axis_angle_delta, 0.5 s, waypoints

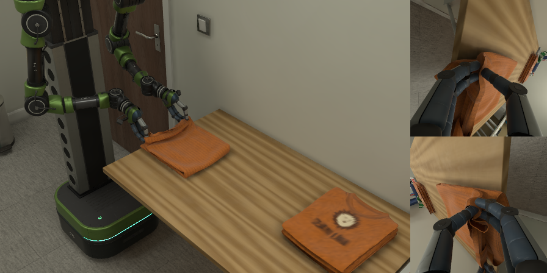R 408 21 833, 69 0 -72, -72 0 -69, 0, tips 0 -8 144, 12 2 146, -12 3 146. L 407 249 833, 67 17 -72, 70 18 69, 1, tips 0 13 145, 12 -5 147, -12 -5 147. Base. Camera 1906 -1003 2109, -60 55 -58, 68 73 0

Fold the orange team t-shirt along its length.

right position: -0.9 -0.4 -0.8; rotation: 0.02 -1.00 0.01 3.3; thumb: 0.0 2.5 -1.5; index: 0.0 -2.0 -1.2; middle: 0.0 -2.1 -1.2
left position: -0.9 0.4 -0.8; rotation: 0.20 -0.85 -0.49 3.3; gripper: 0.0; thumb: 0.0 -2.8 -1.6; index: 0.0 2.4 -1.4; middle: 0.0 2.2 -1.2
base: 0.0 0.0 0.0
